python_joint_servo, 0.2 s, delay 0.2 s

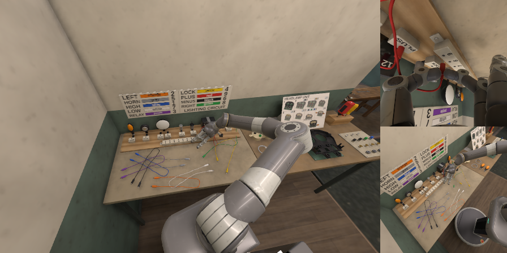R joints 79 74 59 96 -46 35 -162, 641 -250 78, 49 38 -79, -67 75 -5, 4, tips 0 -17 159, 30 105 172, 0 10 161, -30 93 177. Torso joints 869. Base. Camera 14 123 891, 64 -29 -71, -41 -91 0
arm.servo_j([1.385, 1.295, 1.032, 1.674, -0.802, 0.609, -2.832])
arm.gripper.move(0.004)
arm.move_thumb(0.000, -0.017, 0.159)
arm.move_index(0.030, 0.105, 0.172)
arm.move_middle(0.000, 0.010, 0.161)
arm.move_ring(-0.030, 0.093, 0.177)
torso.move(0.869)
base.move(0.000, 0.000, 0.000)

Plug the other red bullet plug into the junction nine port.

arm.servo_j([1.374, 1.313, 1.017, 1.664, -0.808, 0.593, -2.829])
arm.gripper.move(0.000)
arm.move_thumb(0.000, -0.007, 0.153)
arm.move_index(0.030, 0.107, 0.171)
arm.move_middle(0.000, -0.004, 0.153)
arm.move_ring(-0.030, 0.093, 0.178)
